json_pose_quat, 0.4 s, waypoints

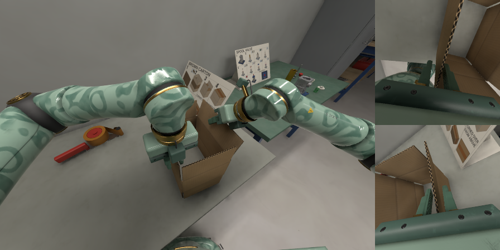R 483 -123 250, 50 40 -77, 34 -90 -25, 24. L 327 23 249, 0 0 -100, 36 -93 -1, 25. Base. Head -3 46. Camera 156 -4 571, 70 -4 -72, -5 -100 0
{"right": {"position": [0.483, -0.123, 0.250], "rotation": [0.175, -0.931, -0.130, -0.294], "gripper": 0.024}, "left": {"position": [0.327, 0.023, 0.249], "rotation": [0.002, -0.984, -0.181, 0.002], "gripper": 0.025}, "base": [0.000, 0.000, 0.000], "head": [-0.054, 0.800]}

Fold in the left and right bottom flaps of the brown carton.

{"right": {"position": [0.478, -0.127, 0.262], "rotation": [0.180, -0.928, -0.128, -0.299], "gripper": 0.030}, "left": {"position": [0.327, 0.023, 0.261], "rotation": [-0.003, -0.984, -0.178, 0.000], "gripper": 0.030}}
